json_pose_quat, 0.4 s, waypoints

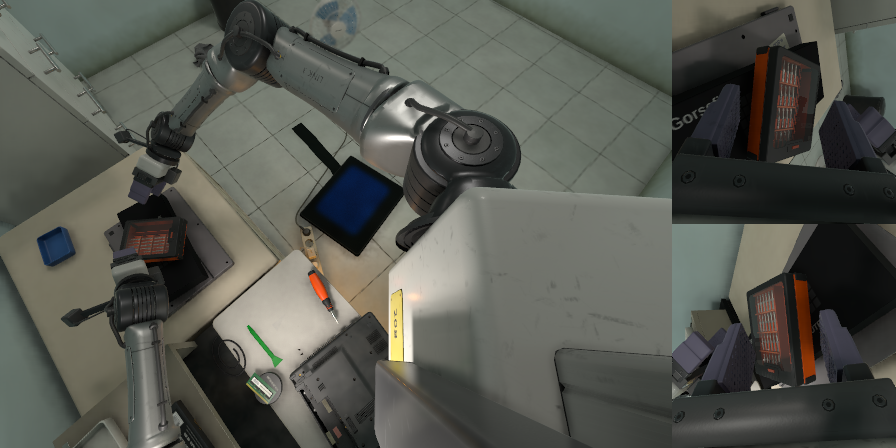R 667 -339 129, 52 67 -53, 14 -68 -72, 58. L 636 -144 132, 69 -46 -56, 8 -72 69, 71. Base. Camera 165 -55 728, 3 -36 -93, -100 -7 0
{"right": {"position": [0.667, -0.339, 0.129], "rotation": [0.395, -0.875, 0.043, -0.278], "gripper": 0.058}, "left": {"position": [0.636, -0.144, 0.132], "rotation": [0.331, 0.865, 0.172, 0.335], "gripper": 0.071}, "base": [0.000, 0.000, 0.000]}

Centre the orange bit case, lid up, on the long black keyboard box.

{"right": {"position": [0.624, -0.371, 0.188], "rotation": [0.396, -0.874, 0.043, -0.277], "gripper": 0.094}, "left": {"position": [0.587, -0.134, 0.191], "rotation": [0.332, 0.865, 0.173, 0.333], "gripper": 0.094}}
